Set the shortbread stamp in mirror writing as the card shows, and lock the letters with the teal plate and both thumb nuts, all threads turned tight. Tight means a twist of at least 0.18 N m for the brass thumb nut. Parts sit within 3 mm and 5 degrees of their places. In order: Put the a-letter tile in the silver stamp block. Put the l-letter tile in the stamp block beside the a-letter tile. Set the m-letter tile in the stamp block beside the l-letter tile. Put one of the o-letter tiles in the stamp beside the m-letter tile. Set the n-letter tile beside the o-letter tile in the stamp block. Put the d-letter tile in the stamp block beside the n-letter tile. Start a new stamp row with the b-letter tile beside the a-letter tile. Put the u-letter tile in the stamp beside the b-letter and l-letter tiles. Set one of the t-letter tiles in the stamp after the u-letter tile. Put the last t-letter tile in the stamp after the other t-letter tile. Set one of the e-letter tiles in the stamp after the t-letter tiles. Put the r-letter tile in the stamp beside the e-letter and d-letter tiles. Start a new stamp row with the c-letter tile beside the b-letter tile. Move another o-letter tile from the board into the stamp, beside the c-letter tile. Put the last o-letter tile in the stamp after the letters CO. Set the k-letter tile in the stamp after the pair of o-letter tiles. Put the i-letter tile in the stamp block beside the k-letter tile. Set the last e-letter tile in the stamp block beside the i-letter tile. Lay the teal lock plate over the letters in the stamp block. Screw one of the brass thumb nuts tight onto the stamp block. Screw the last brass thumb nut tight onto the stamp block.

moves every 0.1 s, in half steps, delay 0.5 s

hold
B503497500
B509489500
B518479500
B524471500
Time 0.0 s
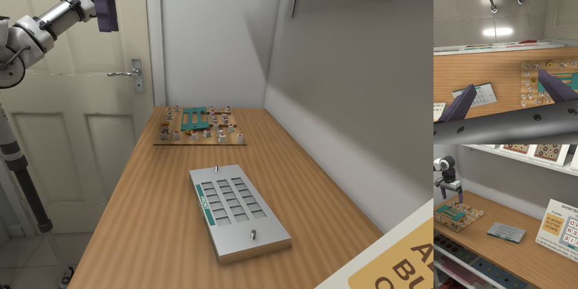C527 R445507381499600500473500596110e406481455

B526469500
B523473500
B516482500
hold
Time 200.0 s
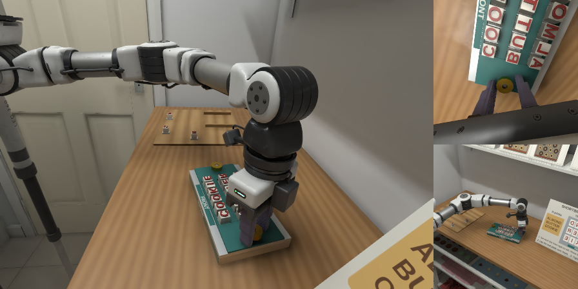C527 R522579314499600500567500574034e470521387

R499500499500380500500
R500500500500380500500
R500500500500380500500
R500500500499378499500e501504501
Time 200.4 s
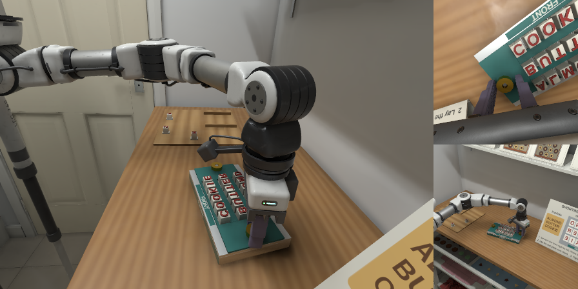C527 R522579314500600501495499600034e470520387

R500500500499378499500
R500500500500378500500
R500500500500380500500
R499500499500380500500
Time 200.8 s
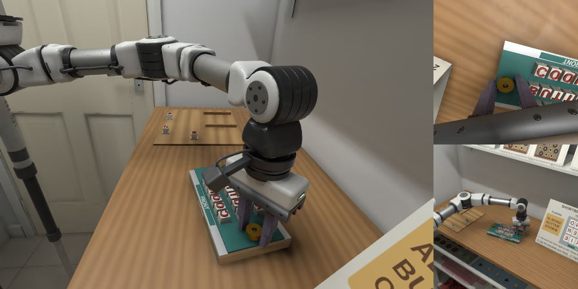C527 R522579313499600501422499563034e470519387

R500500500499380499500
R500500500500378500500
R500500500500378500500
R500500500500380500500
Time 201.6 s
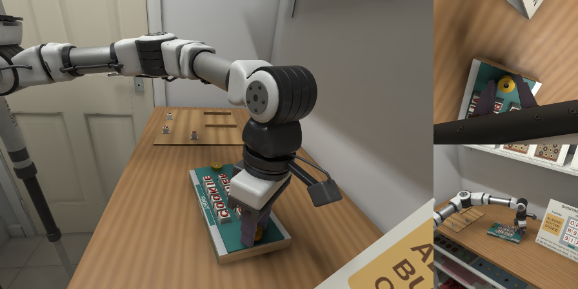C527 R522579313499600501448500415034e470517387

R500500500500380500500
R500500500501380499500
R500498500501378499500
R500500500500386500484
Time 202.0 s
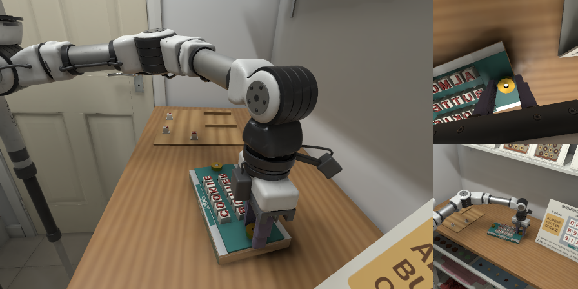C527 R522579313499600500529501404034e470516387

R500500500500426500500
R500500500500470500500
hold
hold
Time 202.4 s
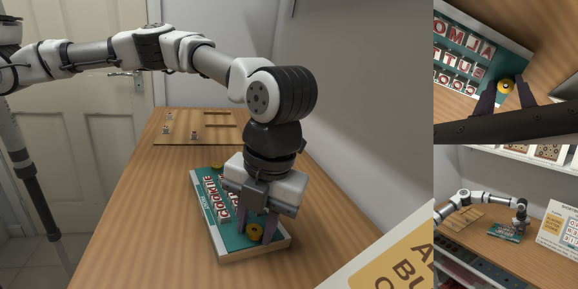C527 R522579313500600501591501458034e469513386

hold
R500500500500500500492
hold
hold
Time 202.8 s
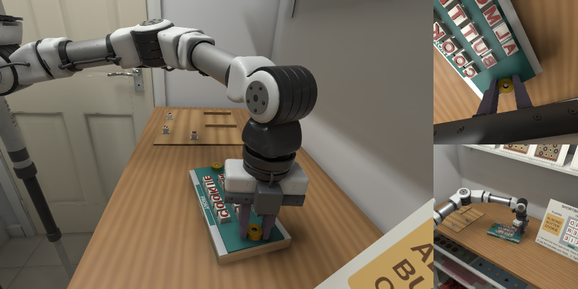C527 R522579314499600501600501501025e469511386

R500500500500534500500
R500500500500570500500
R500500500500598500500
R500500500500610500500
R500500500500618500500
R500500500500622500500
R500500500500622500500
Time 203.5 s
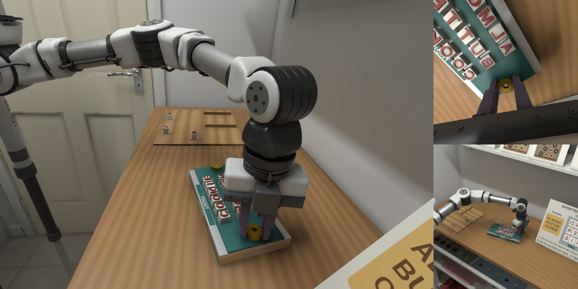C527 R522579314500600501599501486025e469512386

R500500500501620501500
R499500501501620501500
R499500501500622500500
R499500501501622501500
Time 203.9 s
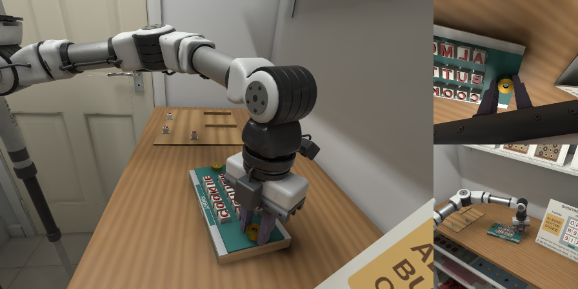C527 R522579313500600501561500421025e469514386

R499500501501620501500
R499500501501620501500
R500500503501622501500
R500500503500622500500
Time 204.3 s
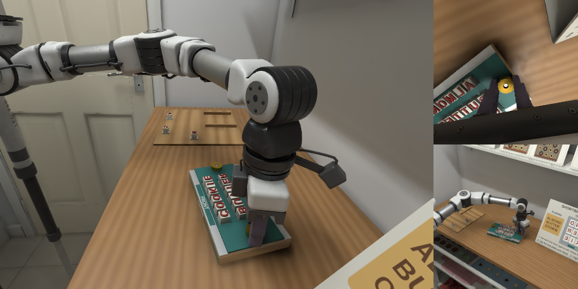C527 R522579313500600500481500402025e470516387

R500500503500620500500
R500500503501620501500
R500500503503620500500
R502500504501622499500
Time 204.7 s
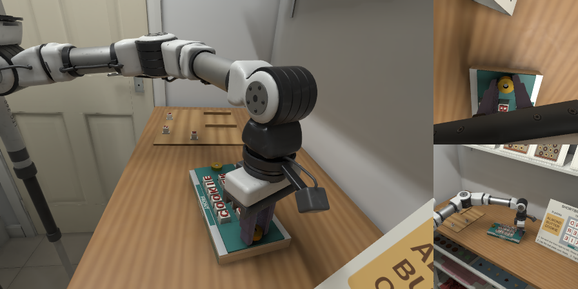C527 R522579313500600500414500449025e470518387

R502500504500622500500
R502500504500620500500
R502500504500620500500
R503500503501620499500
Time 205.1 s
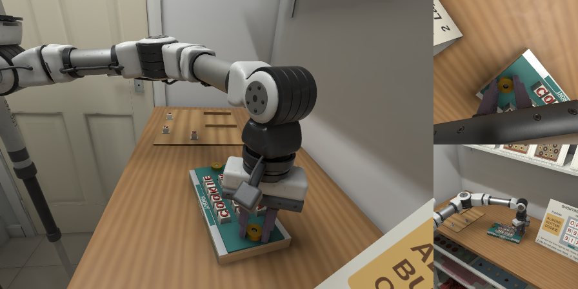C527 R522579313499600500405500531025e470519387

R503500503501620499500
R503500503501620499500
R503500503501616499500
R503500503501590499500
